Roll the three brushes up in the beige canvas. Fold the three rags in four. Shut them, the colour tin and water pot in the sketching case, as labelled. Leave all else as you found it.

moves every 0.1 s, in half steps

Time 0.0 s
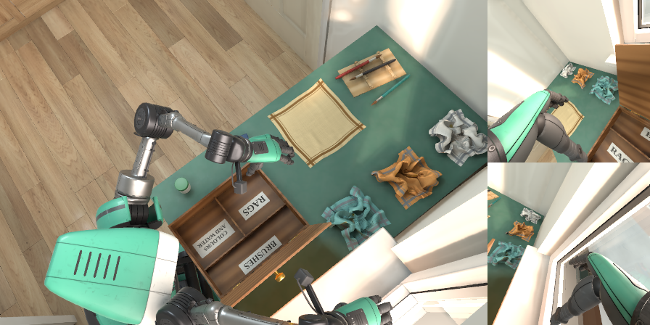C569 R528738248499600500596500528096t515488623i521606624m504606625r487607622l472604602e436734245 L484761339499600500404499472096t515512623i521394624m504394625r487393622l472396602e402756376

hold
E502500
E506500
E508500
hold
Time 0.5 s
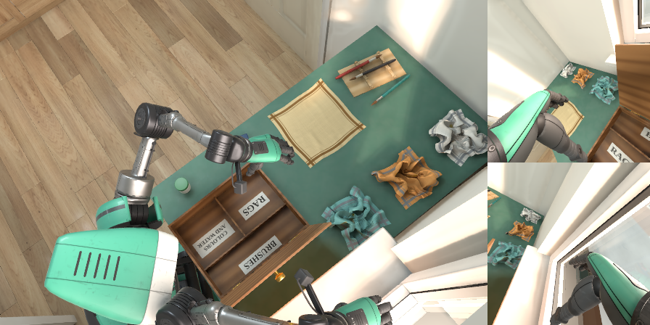C569 R528738248499600500596500528096t515488623i521606624m504606625r487607622l472604602e436734245 L484761339499600500404499472096t515512623i521394624m504394625r487393622l472396602e402756376

hold
hold
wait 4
B497500500
B488500500
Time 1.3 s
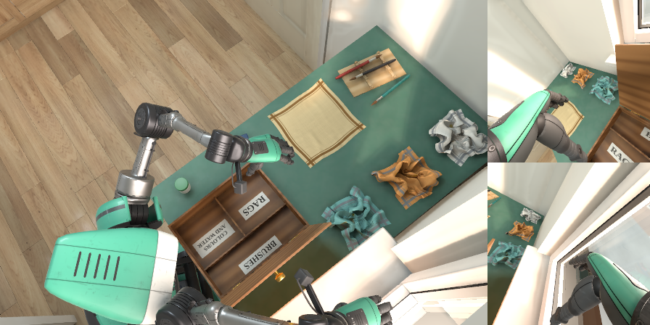C569 R528738248499600500596501528096t515488623i521606624m504606625r487607622l472604602e435734245 L484761339499600500404499472096t515512623i521394624m504394625r487393622l472396602e402756376

B473500500
R490494497 B459500500
B447500500
B440500500
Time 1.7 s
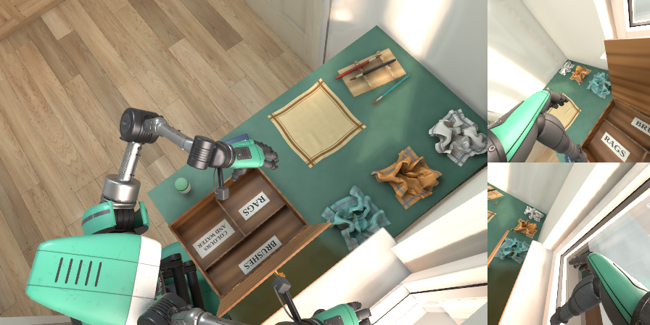C569 R514738244499600500596501528096t515488623i521606624m504606625r487607622l472604602e421734241 L470761335499600500404499472096t515512623i521394624m504394625r487393622l472396602e387756372

B436500500
L500500500 B439500500
B444500500
B454500500
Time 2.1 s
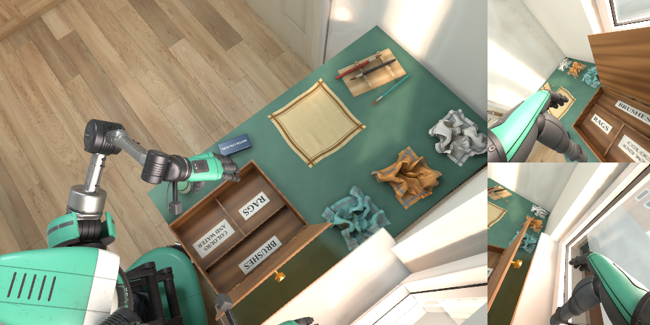C569 R491738237500600500596500528096t515488623i521606624m504606625r487607622l472604602e397734234 L447761328499600500404500472096t515512623i521394624m504394625r487393622l472396602e363756365

B466500500
B482500500
B494501500
B498506500
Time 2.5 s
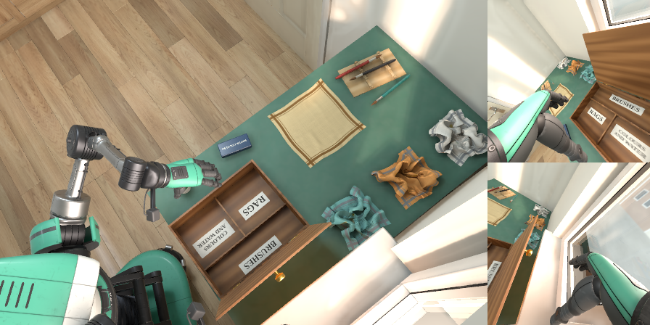C569 R479738234500600500596500527096t515488623i521606624m504606625r487607622l472604602e388734232 L435761325500600500404500472096t515512623i521394624m504394625r487393622l472396602e354756362

B497512500
B494519500
B491525500
B488532500
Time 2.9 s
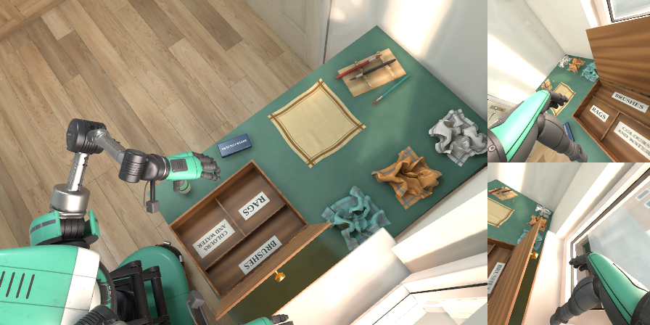C569 R478738239499600500596501528096t515488623i521606624m504606625r487607622l472604602e384734237 L434761329499600500404499472096t515512623i521394624m504394625r487393622l472396602e350756368

B487537500
B486542500
B485546500
B484549500
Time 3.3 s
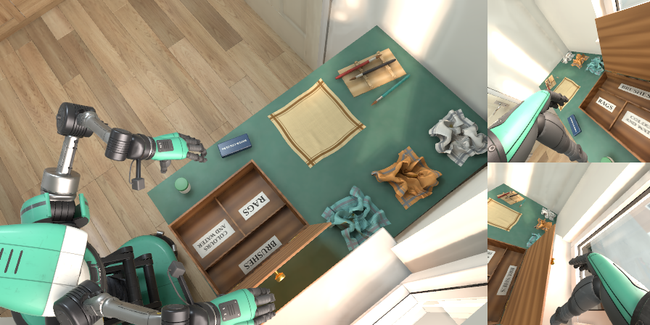C569 R468738252499600500596501528096t515488623i521606624m504606625r487607622l472604602e374734252 L424761343499600500404499472096t515512623i521394624m504394625r487393622l472396602e340756383

B483552500
B482554500
B481556500
B481557500
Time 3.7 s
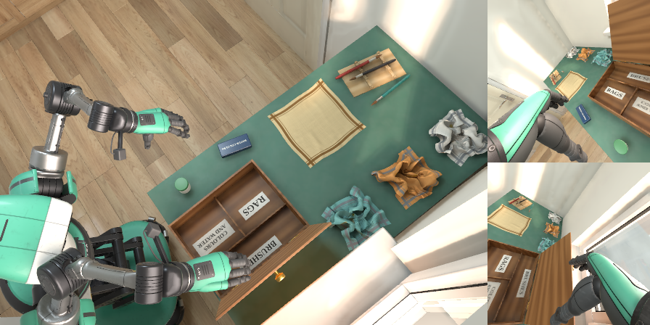C569 R453738274499600500596501528096t515488623i521606624m504606625r487607622l472604602e360734271 L409761365499600500404499472096t515512623i521394624m504394625r487393622l472396602e327756402

B481556500
B482555500
B483553500
B484550500
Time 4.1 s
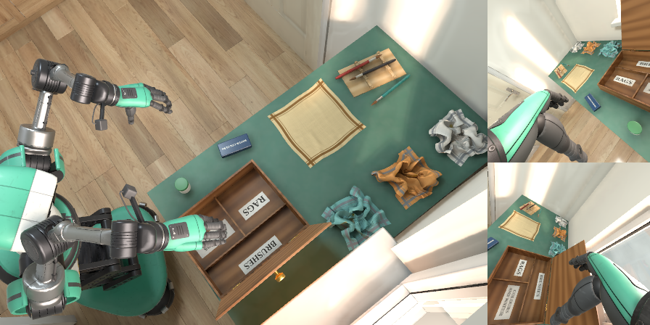C569 R439738294500600500596500528096t515488623i521606624m504606625r487607622l472604602e347734291 L395761385499600500404499472096t515512623i521394624m504394625r487393622l472396602e313756422

B484546500
B485543501
B487538500
B490533500
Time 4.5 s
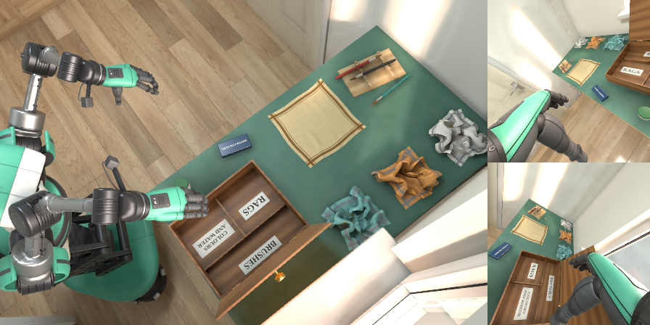C569 R428738310500600500596500528096t515488623i521606624m504606625r487607622l472604602e336734307 L384761401499600500404499472096t515512623i521394624m504394625r487393622l472396602e302756438

B492527500
B493521500
B495513500
B497507500
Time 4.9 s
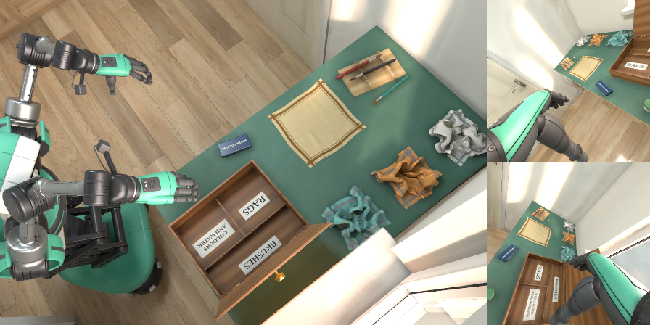C569 R423738318499600500596501528096t515488623i521606624m504606625r487607622l472604602e331734315 L379761409499600500404499472096t515512623i521394624m504394625r487393622l472396602e297757445

hold
hold
hold
hold
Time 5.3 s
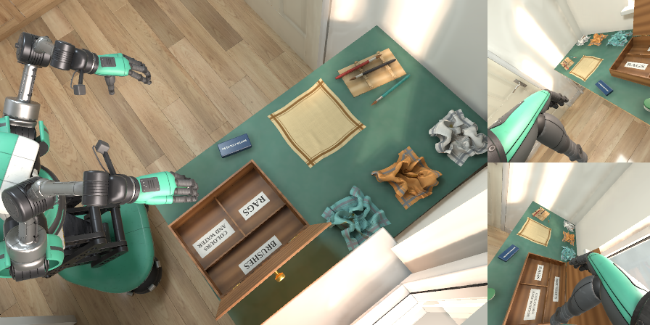C569 R423738318499600500596501528096t515488623i521606624m504606625r487607622l472604602e330734315 L379761408499600500404499472096t515512623i521394624m504394625r487393622l472396602e297757446

hold
hold
hold
hold
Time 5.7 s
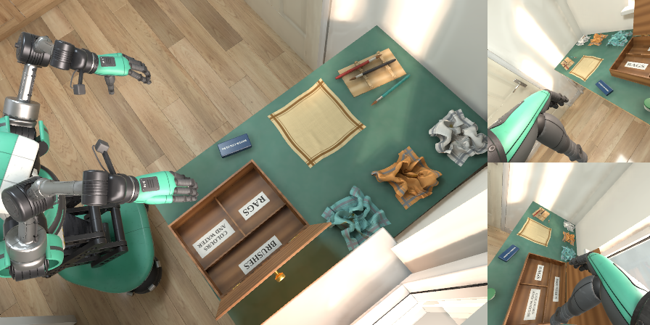C569 R423738318499600500596500528096t515488623i521606624m504606625r487607622l472604602e330734315 L379761409499600500404499472096t515512623i521394624m504394625r487393622l472396602e297756446

B500502498
B501506492
B502513483
B502520474
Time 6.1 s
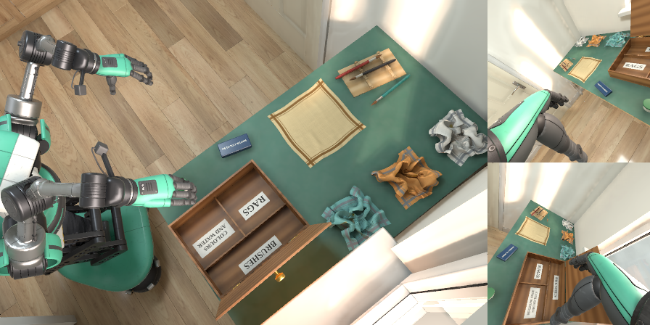C569 R422738316499600500597500525096t515488623i521606624m504606625r487607622l472604602e330734316 L381761408499600500403499475096t515512623i521394624m504394625r487393622l472396602e299756447

B503527465
B504534457
B506540449
B507544442
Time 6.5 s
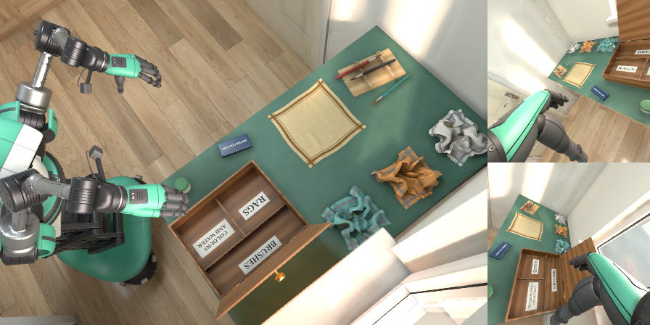C569 R418738311500600500599500514096t515488623i521606624m504606625r487607622l472604602e326734321 L387761407499600500401499485096t515512623i521394624m504394625r487393622l472396602e311756456

B508549436
B509554430
B510558425
B510560421
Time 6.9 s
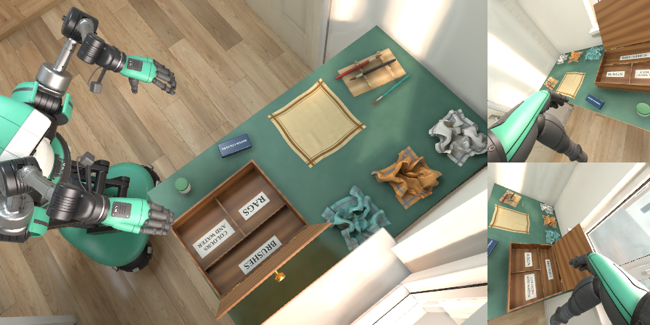C569 R409738303500600500600500494096t515488623i521606624m504606625r487607622l472604602e321734331 L398761403499600501400499505096t515512623i521394624m504394625r487393622l472396602e333756465

B511563418
B512565415
B512567413
B512567413
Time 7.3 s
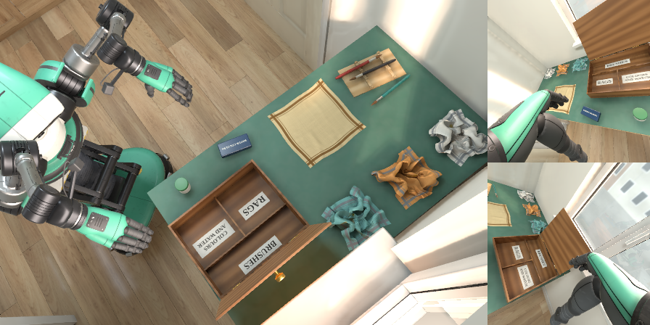C569 R397738295500600500596500470096t515488623i521606624m504606625r487607622l472604602e318734344 L410761395500600501404499529096t515512623i521394624m504394625r487393622l472396602e362756472

B512567413
B512565414
B511564416
B511561420
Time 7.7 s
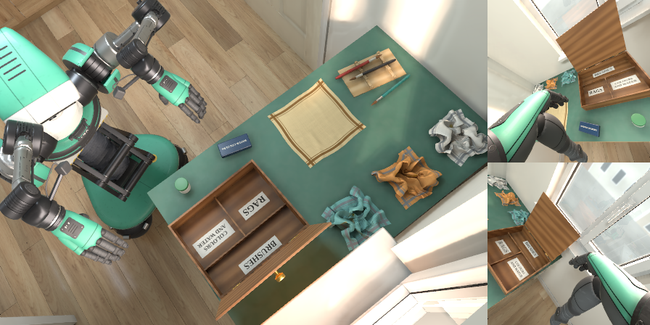C569 R382738291500600501584500446096t515488623i521606624m504606625r487607622l472604602e319734357 L421761384500600501416499554096t515512623i521394624m504394625r487393622l472396602e392756470

B510559424
B509555428
B508551433
B507546440
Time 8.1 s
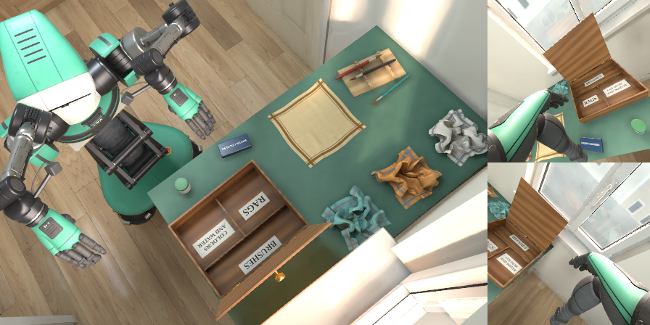C569 R370738290500600500571500430096t515488623i521606624m504606625r487607622l472604602e321734368 L427761373500600501428499570096t515512623i521394624m504394625r487393622l472396602e417756464

B506541447
B505535455
B504529462
B503522471
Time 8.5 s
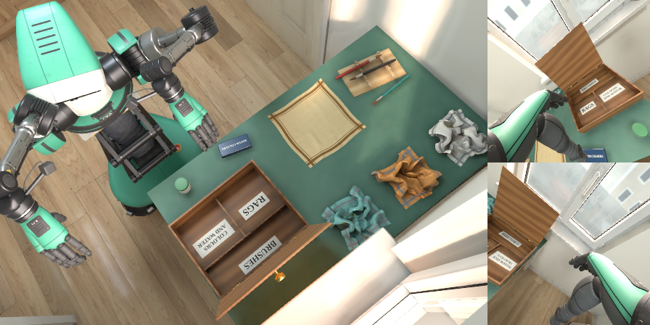C569 R363738291500600501562500421096t515488623i521606624m504606625r487607622l472604602e325734375 L430761366500600501438499578096t515512623i521394624m504394625r487393622l472396602e432756457

B502515479
B501509489
B500505496
B501507500
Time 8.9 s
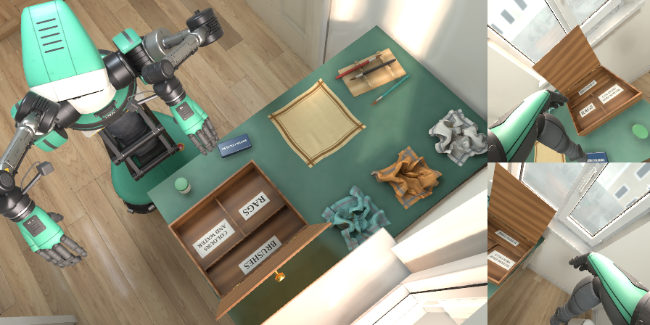C569 R361738291500600501560501420096t515488623i521606624m504606625r487607622l472604602e326734377 L430761364500600501440499580096t515512623i521394624m504394625r487393622l472396602e437756454

B503514500
B506524500
B508533500
B510540500
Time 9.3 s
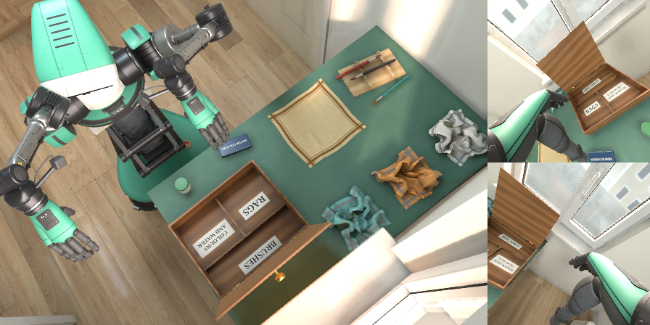C569 R371738295500600501560500420096t515488623i521606624m504606625r487607622l472604602e334734380 L440761368500600501440499580096t515512623i521394624m504394625r487393622l472396602e445756458

B512547499
B513553499
B514559499
B515564499
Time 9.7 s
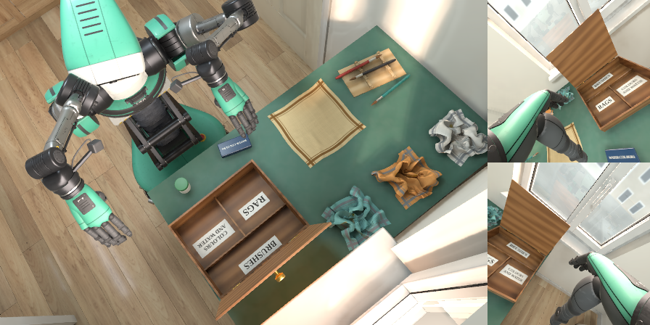C569 R391738304500600501559500420096t515488623i521606624m504606625r487607622l472604602e354734389 L461761377500600501440499580096t515512623i521394624m504394625r487393622l472396602e465756466

B517568499
B518571499
B518572499
B517572499
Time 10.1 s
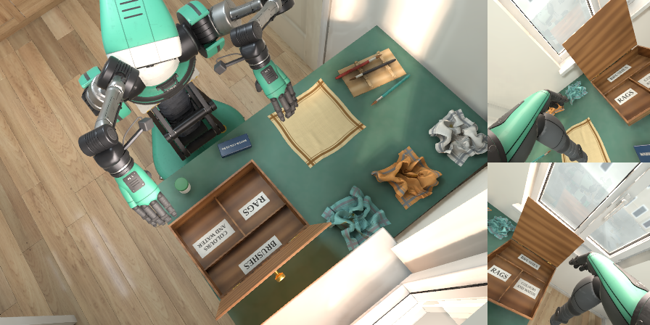C569 R419738316500600501559501419096t515488623i521606624m504606625r487607622l472604602e381734400 L489761388500600501440499580096t515512623i521394624m504394625r487393622l472396602e492756477

B517572499
B517571499
B517568499
B516564499
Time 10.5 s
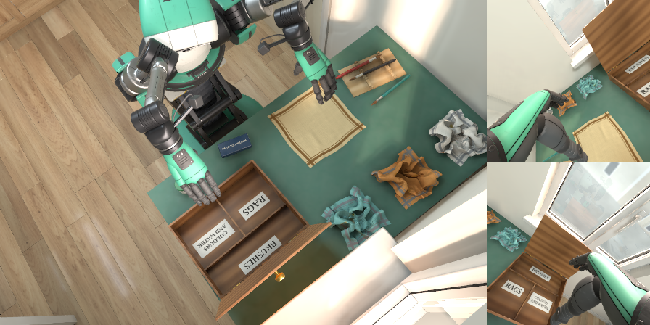C569 R443738326500600500559500419096t515488623i521606624m504606625r487607622l472604602e409734412 L513761399500600501441499580096t515512623i521394624m504394625r487393622l472396602e520756488

B515560499
B513554499
B512548499
B510541499
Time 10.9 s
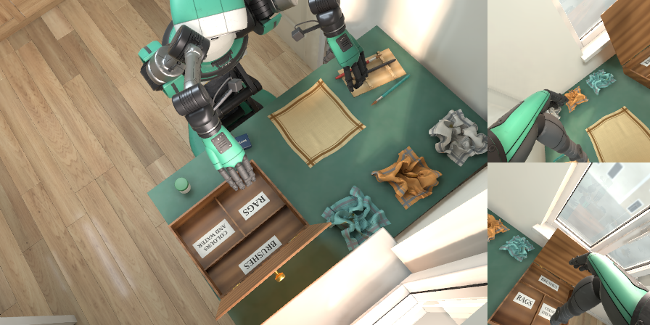C569 R465738335500600500559501419096t515488623i521606624m504606625r487607622l472604602e430734421 L535761407500600501441499581096t515512623i521394624m504394625r487393622l472396602e542757497

B508533499
B506525500
B504516500
B502508500
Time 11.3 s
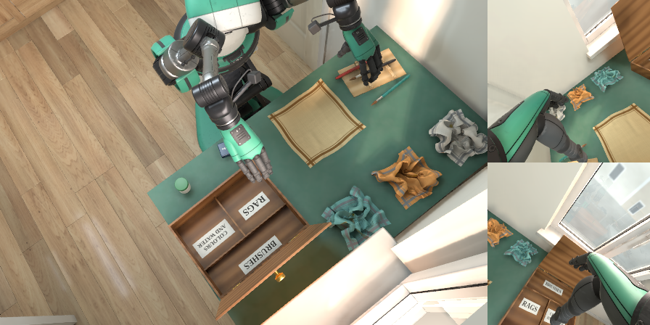C569 R476738339500600500559501419096t515488623i521606624m504606625r487607622l472604602e441734425 L546761412500600501441499581096t515512623i521394624m504394625r487393622l472396602e552756501

hold
hold
hold
hold
